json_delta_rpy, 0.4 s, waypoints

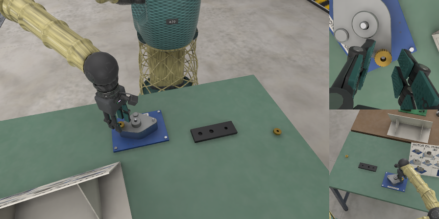R 745 -260 99, 1 0 -100, 81 -58 1, 38. Camera 1170 -133 664, -63 5 -78, 11 99 -2

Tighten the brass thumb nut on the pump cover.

{"arm": {"position": {"x": -0.3, "y": 0.0, "z": -0.3}, "rotation": {"roll": -0.4, "pitch": 0.2, "yaw": 48.4}}}
